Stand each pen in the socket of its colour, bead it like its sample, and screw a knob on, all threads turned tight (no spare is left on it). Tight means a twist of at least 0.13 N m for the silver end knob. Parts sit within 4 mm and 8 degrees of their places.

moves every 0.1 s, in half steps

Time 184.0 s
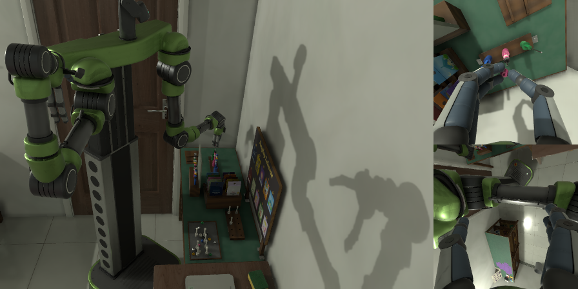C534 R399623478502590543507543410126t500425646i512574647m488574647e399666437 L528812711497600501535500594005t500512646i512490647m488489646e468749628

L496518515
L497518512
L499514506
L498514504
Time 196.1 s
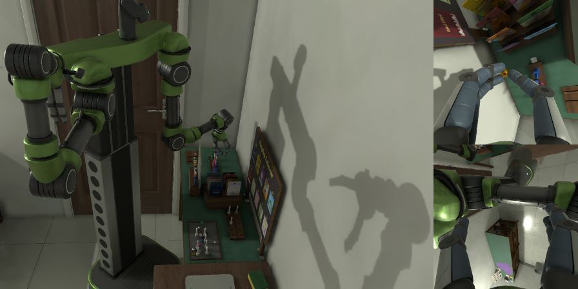C534 R399623477502590543507543410126t500425646i512574647m488574647e399666437 L536802676532593485413536535005t500512645i512490647m488490647e465750623

L464534685519484547500
L462536680515482550500
L462536669514482548500
L469538637510486537500t500498500i500503499m500502499
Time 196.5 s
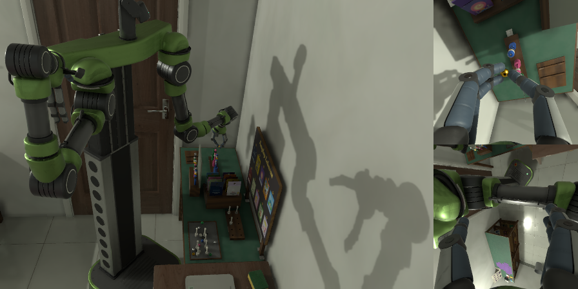C534 R399623478502590543507543410126t500425646i512574647m488574647e399666437 L531808703509599494405510529005t500512645i512490647m488490647e480747638

L481538601507492525500
L488528558
L494516530
hold
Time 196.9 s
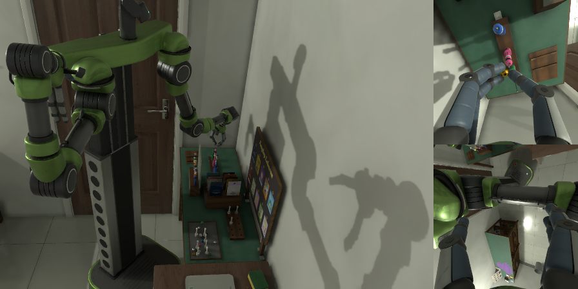C534 R400623478502590543507543410126t500425646i512574647m488574647e399666437 L529812713501600496404502527005t500513646i512491647m488490646e487743647

hold
hold
hold
L493508501502500501500
L487514499
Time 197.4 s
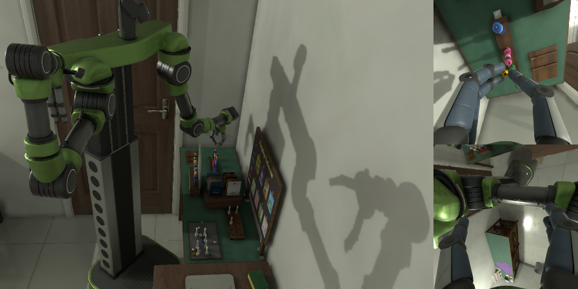C534 R399623478502590543507543410126t500425646i512574647m488574647e399666437 L528812713501600496404502527005t500513646i512491647m488490646e487743648

L486518498501500503500
L489516500
L494514499
L497514501
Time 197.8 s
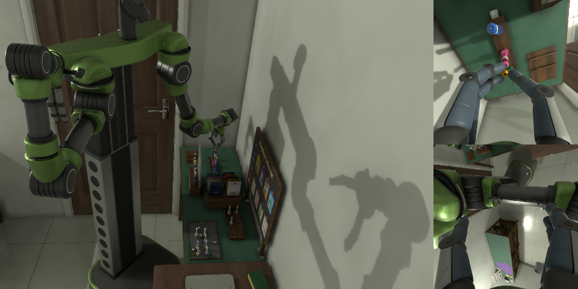C534 R399623478502590543507543410126t500425646i512574647m488574647e399666437 L527815712499600497404500527005t500513646i512491647m488490646e487743647

L499514502
L499516502
L498522499
L498524499
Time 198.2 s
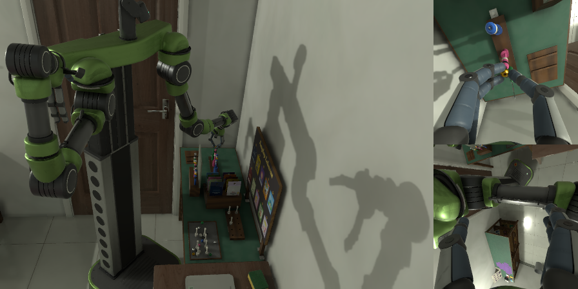C534 R399623478502590543507543410126t500425646i512574647m488574647e399666437 L527818712499600497404500527005t500513646i512491647m488490646e487743648

L498520499
L498512499
hold
hold
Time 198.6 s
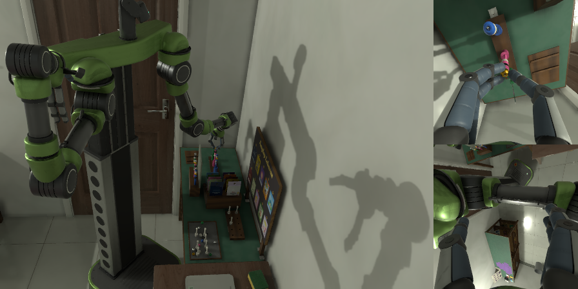C534 R399623478502590543507543410126t500425646i512574647m488574647e399666437 L527820712499600497404500527005t500513646i512491647m488490646e487743648

hold
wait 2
Lt500498499i500501500m500501500
Lt500499500
Lt500501500i500499500m500499500
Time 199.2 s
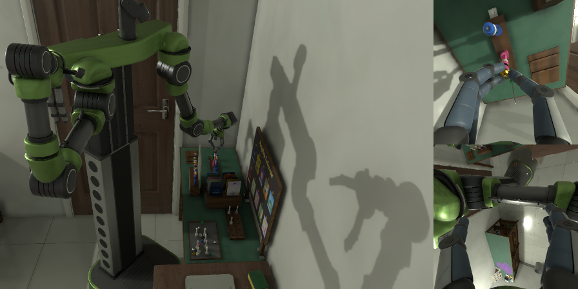C534 R399623478502590543507543410126t500425646i512574647m488574647e399666437 L527820712499600497404500527005t500513646i512490647m488490647e487743648

Lt500503500i500498500m500498500
Lt500504500i500496500m500496500
Lt500505500i500495500m500495500
Lt500510500i500488500m500488500
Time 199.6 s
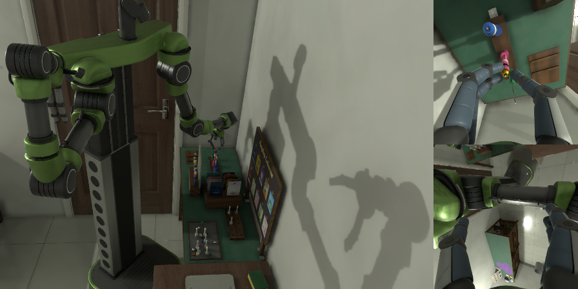C534 R399623478502590543507543410126t500425646i512574647m488574647e399666437 L527820712499600497404500527013t500517646i512487647m488487646e487743648

Lt500517499i500481500m500481500
Lt500522499i500475500m500475500
Lt500525500i500473500m500473500
Lt500526500i500472500m500472500
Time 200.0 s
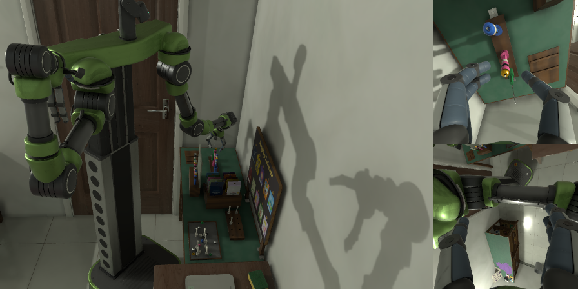C534 R399623478502590543507543410126t500425646i512574647m488574647e399666437 L527820712499600497404500527061t500540646i512462647m488462647e487743648

Lt500519500
Li500489499
hold
L499496502
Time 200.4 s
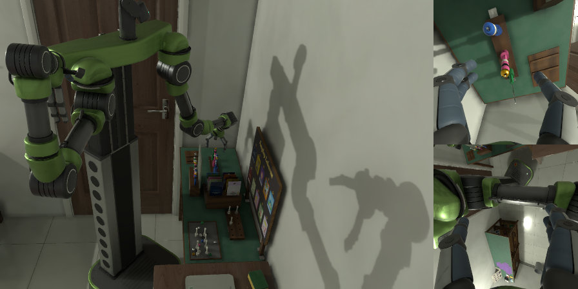C534 R399623478502590543507543410126t500425646i512574647m488574647e399666437 L527820712499600497404500527098t500558646i512443647m488443647e487743648

L499478502
L498458495498502499500
L493444465494516498500
L489442425490534498500
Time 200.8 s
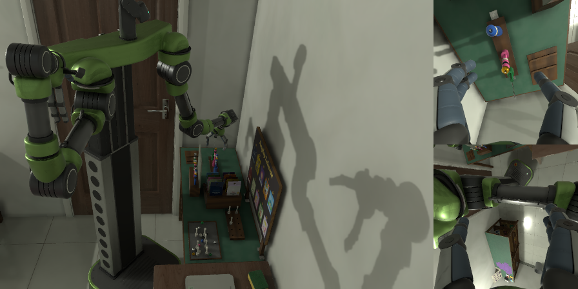C534 R400623478502590543507543410126t500425646i512574647m488574647e399666437 L527815711500600496404501528099t500559646i512442647m488442647e486744646

L485454383484554497500
L483466353481566498500
L482472335481574498500
L483472327484578497500
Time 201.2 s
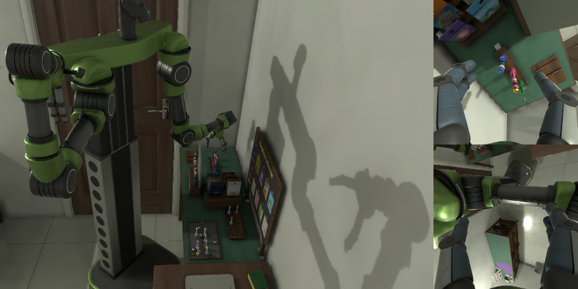C534 R399623478502590543507543410126t500425646i512574647m488574647e399666437 L525809690498599488418505557099t500559646i512442647m488442647e475749631

L485468326488578497500
L489466328492578499500
L492464327494578498500
L492464327497578497500
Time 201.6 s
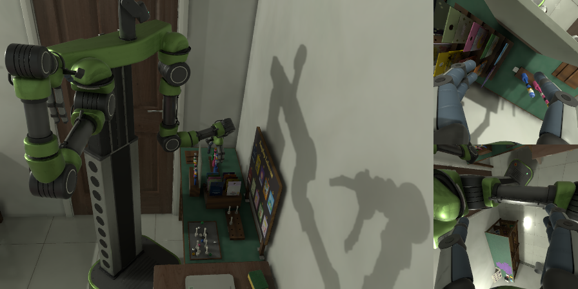C534 R399623477502590543507543410126t500425646i512574647m488574647e399666437 L523803663493599486449509585099t500559646i512442647m488442647e458749619

L493468325500578496500
L491474324502578494500
L489486323503580493500
L484496324503580493500
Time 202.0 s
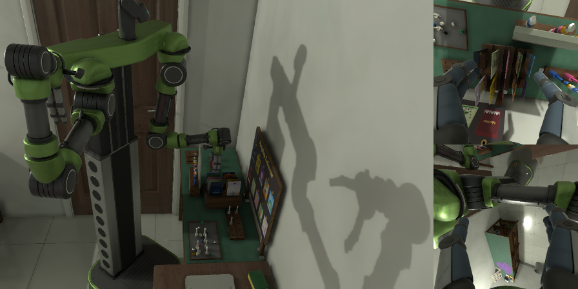C534 R399623477502590543507543410126t500425646i512574647m488574647e399666437 L522799635490599491489508599099t500559646i512442647m488442647e443747622

L479510326505580493500
L474520328505580493500
L466534331508580492500
L461544333506580492500
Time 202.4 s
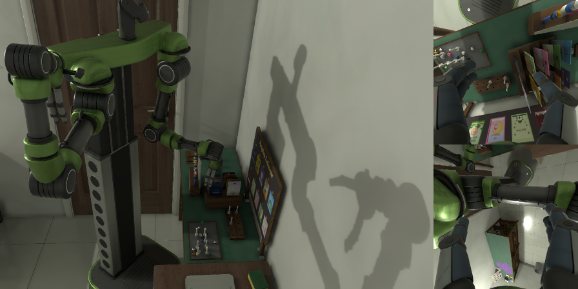C534 R399623477502590543507543410126t500425646i512574647m488574647e399666437 L518801608491600500533503595099t500559646i512442647m488442647e443746635

L453554336505580493500
L447560336504580495500
L441564339504578495500
L436566340502576494500
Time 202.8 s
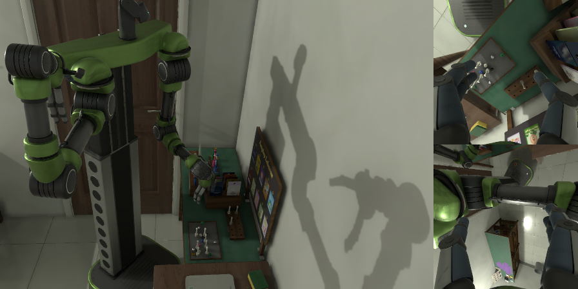C534 R399623477502590543507543410126t500425646i512574647m488574647e399666437 L511809582496600507569497572099t500559646i512442647m488442647e454748638

L433564343500574496500
L431562342496570498500
L429556341493566501500
L431552342488562503500
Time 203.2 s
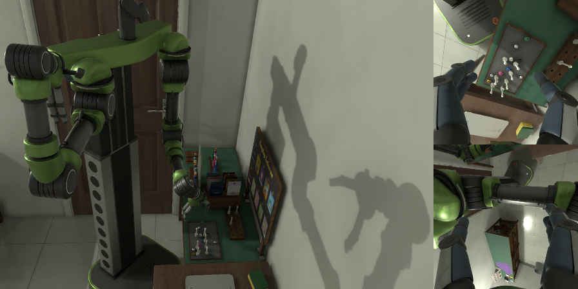C534 R399623477502590543507543410126t500425646i512574647m488574647e399666437 L500819558502600508592495540099t500559646i512442647m488442647e463749629

L436556351485556504500
L445562365485546504500
L460568405489532504500
L478564445492518503500
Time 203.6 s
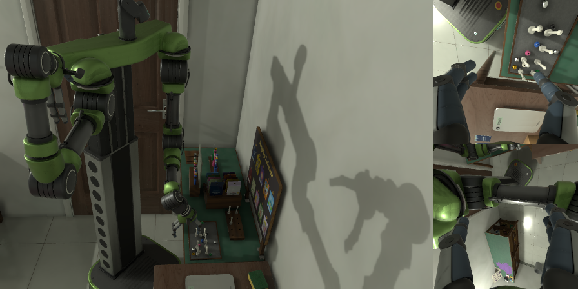C534 R399623477502590543507543410126t500425646i512574647m488574647e399666437 L491829536501600502599499514099t500559646i512442647m488442647e465749615

L490548478
hold
hold
hold
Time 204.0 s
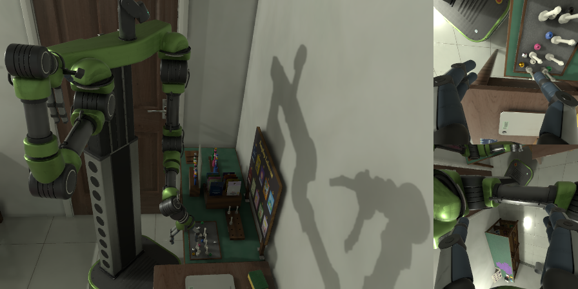C534 R399623477502590543507543410126t500425646i512574647m488574647e399666437 L490835533500600500599500511099t500559646i512442647m488442647e465749612

hold
hold
L499504502499500497500
L499508502500500496500
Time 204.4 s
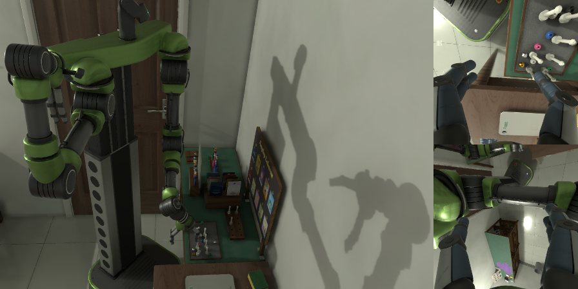C534 R399623477502590543507543410126t500425646i512574647m488574647e399666437 L490835533501600500599499511099t500559646i512442647m488442647e465749612

L499512502501500492500
L497512501502500490500
L497514501500500489500
L496518500500500489500
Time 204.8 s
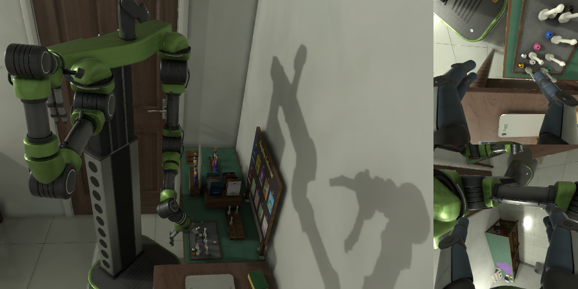C534 R399623477502590543507543410126t500425646i512574647m488574647e399666437 L490837533506600501599494511099t500559646i512442647m488442647e465749610

L497530501
L499544502
L499556502
L499562502
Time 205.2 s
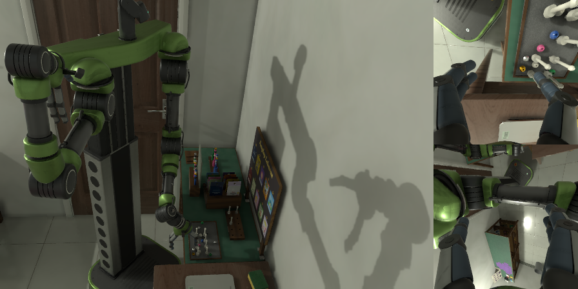C534 R399623477502590543507543410126t500425646i512574647m488574647e399666437 L490844533508600501599492511099t500559646i512442647m488442647e465748607

L499560502
L499554502
L499536502
L499520502
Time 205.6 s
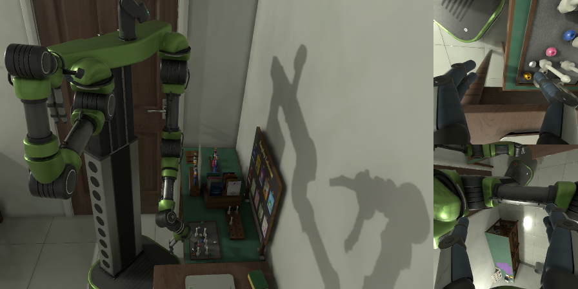C534 R399623477502590543507543410126t500425646i512574647m488574647e399666437 L490852533508600501599492511099t500559646i512442647m488442647e465747600

hold
hold
hold
hold
L501504503
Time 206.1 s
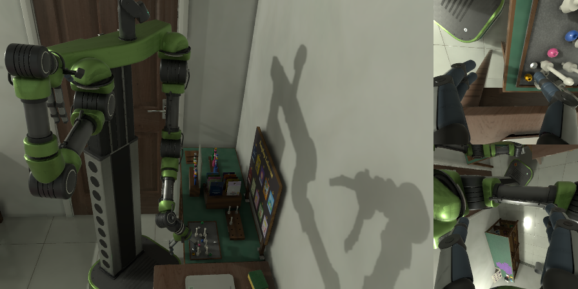C534 R399623477502590543507543410126t500425646i512574647m488574647e399666437 L490853533508600501599492511099t500559646i512442647m488442647e465747600

L501510503
L501516503
L499516502
L499514502
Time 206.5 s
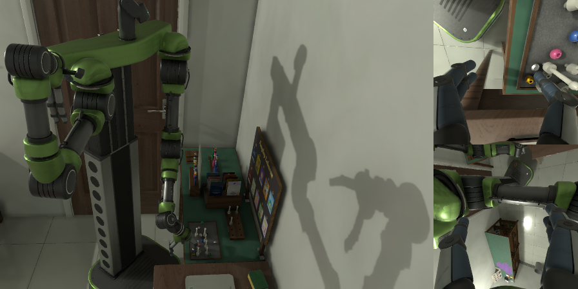C534 R399623477502590543507543410126t500425646i512574647m488574647e399666437 L490855533508600501599492511099t500559646i512442647m488442647e465746597

hold
L499504502
hold
L497500503
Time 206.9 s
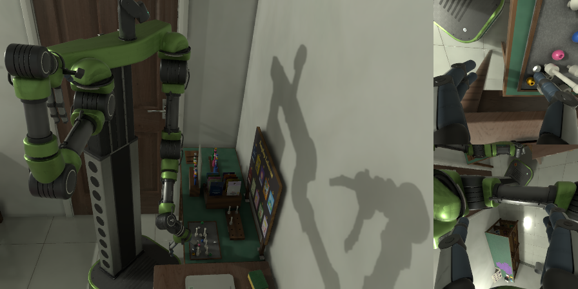C534 R399623477502590543507543410126t500425646i512574647m488574647e399666437 L490856533508600501599492511099t500559646i512442647m488442647e465746596

hold
L492500503
L489498504
L488498503
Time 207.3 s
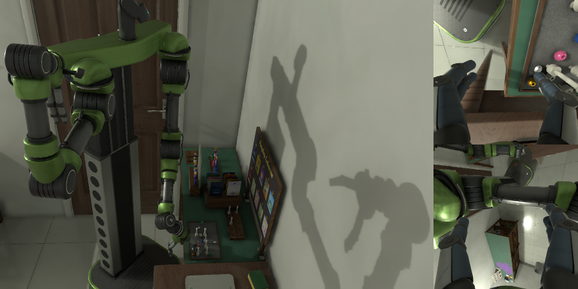C534 R399623477502590543507543410126t500425646i512574647m488574647e399666437 L489856533508600501599492511099t500559646i512442647m488442647e465746596

L488498503
L489498504
L489500504
hold
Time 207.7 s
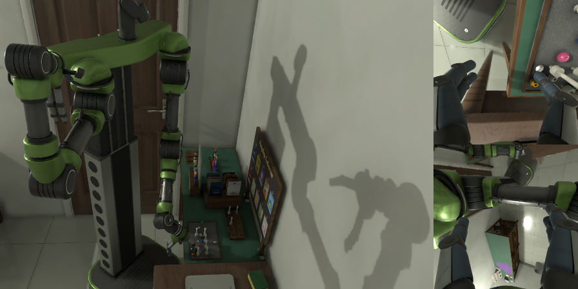C534 R399623477502590543507543410126t500425646i512574647m488574647e399666437 L487856533508600501599492511099t500559646i512442647m488442647e464746597

hold
hold
L499498502
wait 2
L498498499
L496498498
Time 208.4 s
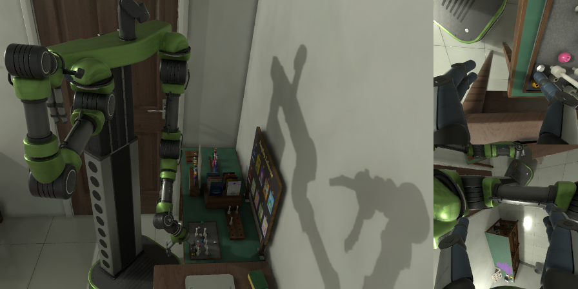C534 R399623477502590543507543410126t500425646i512574647m488574647e399666437 L487856533508600501599492511099t500559646i512442647m488442647e464746597

L492498499
hold
L494500508
L496500514
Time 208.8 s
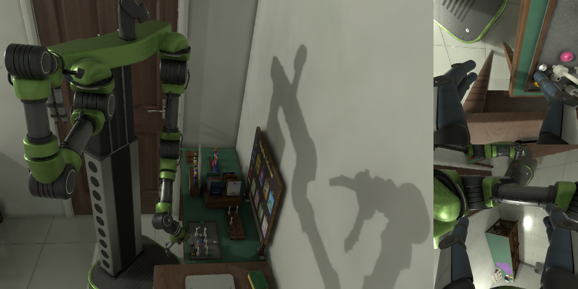C534 R399623477502590543507543410126t500425646i512574647m488574647e399666437 L486856533508600501599492511099t500559646i512442647m488442647e464746596

L498500521
L501498522
L501498524
L501498522
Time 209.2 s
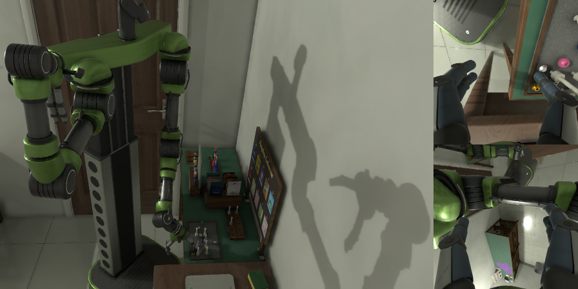C534 R399623477502590543507543410126t500425646i512574647m488574647e399666437 L486856536508600501599492511099t500559646i512442647m488442647e464747600

hold
L500500511
hold
hold
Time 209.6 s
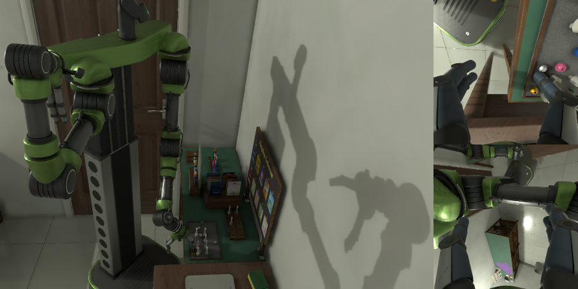C534 R399623477502590543507543410126t500425646i512574647m488574647e399666437 L486856538508600501599492511099t500559646i512442647m488442647e464747602

hold
L499498506
L501498513
L500498520
L501498524
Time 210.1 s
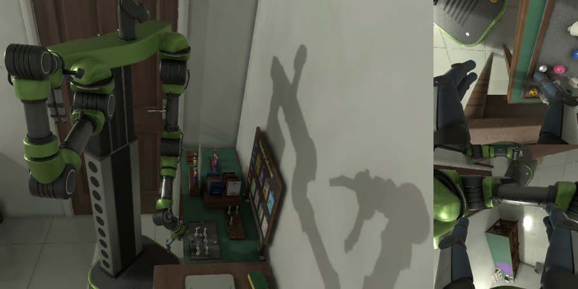C534 R399623477502590543507543410126t500425646i512574647m488574647e399666437 L486856539508600501599492511099t500559646i512442647m488442647e464748604

L502500527
L501500524
L502500516
hold
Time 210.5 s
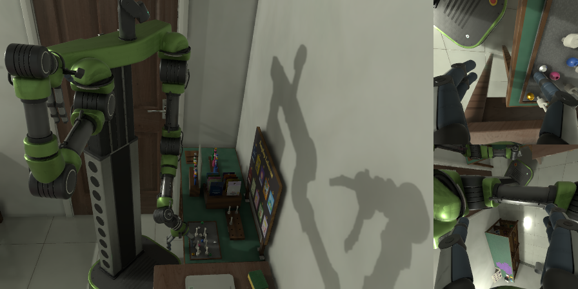C534 R399623477502590543507543410126t500425646i512574647m488574647e399666437 L486856542508600501599492511099t500559646i512442647m488442647e464748608

L500498504
hold
hold
hold
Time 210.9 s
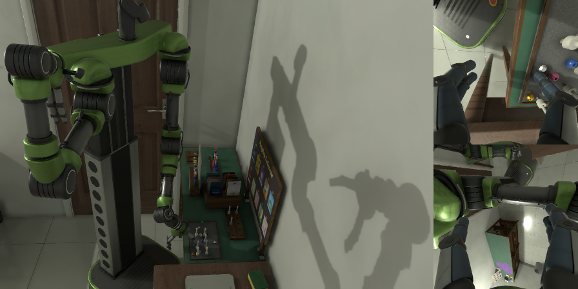C534 R399623477502590543507543410126t500425646i512574647m488574647e399666437 L486856543508600501599492511099t500559646i512442647m488442647e464749608

hold
L497500501
hold
L498500506
L500500511
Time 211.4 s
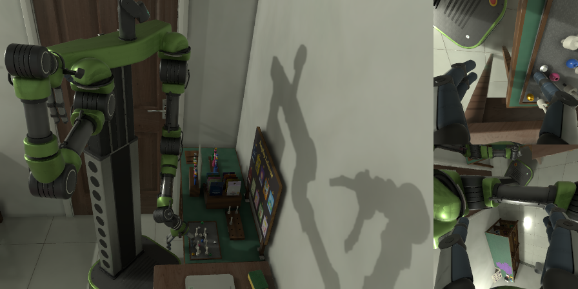C534 R399623477502590543507543410126t500425646i512574647m488574647e399666437 L486856543508600501599492511099t500559646i512442647m488442647e464749608

L501500518
L502500520
L501500522
L502498520
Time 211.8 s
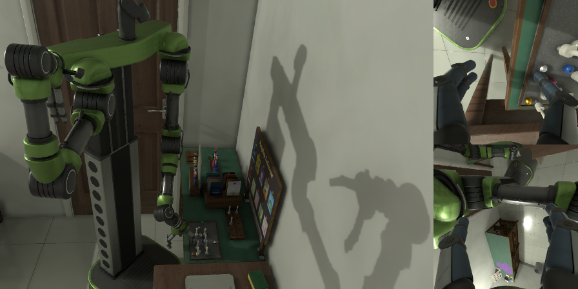C534 R399623477502590543507543410126t500425646i512574647m488574647e399666437 L486857545508600501599492511099t500559646i512442647m488442647e464749611

L500498515
hold
hold
hold
